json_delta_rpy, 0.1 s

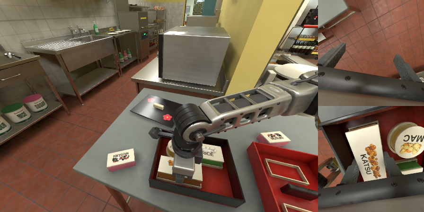R 290 -91 44, 0 0 -100, 95 -30 0, 52. L 360 420 251, 0 0 -100, -43 90 0, 110. Base. Camera 126 -9 430, 78 -8 -62, -10 -99 0

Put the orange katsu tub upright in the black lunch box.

{"right": {"position": {"x": -0.4, "y": 0.3, "z": -2.1}, "grip": 0.44}}
